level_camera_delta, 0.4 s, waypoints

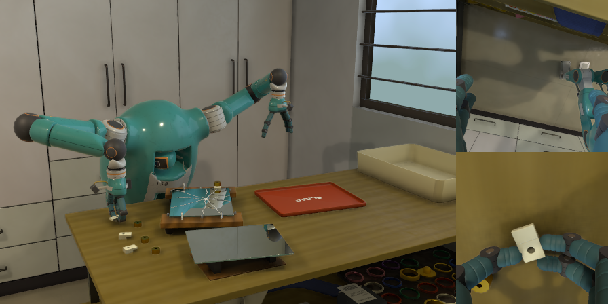R -356 633 1534, 0 100 0, -48 0 88, 15, tips 0 -18 129, 12 15 132, -12 12 130. L 210 469 2117, 0 100 1, -79 0 -61, 126, tips 0 75 145, 12 -74 147, -12 -74 147. Base. Camera 640, 0 26 97, 100 0 0

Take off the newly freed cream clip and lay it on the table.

R500508500500500500502t500499500i500502500m500501500 L500500500
